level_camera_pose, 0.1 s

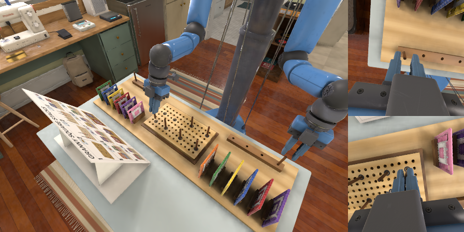R -94 519 471, -19 95 -23, -76 0 64, 7. L 371 511 263, -20 95 -22, -76 -1 65, 22. Base. Camera 634, -2 77 64, 100 2 0
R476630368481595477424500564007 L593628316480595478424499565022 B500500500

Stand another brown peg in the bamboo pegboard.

R476630368481595477424500564000 L593629316481595477424500564022
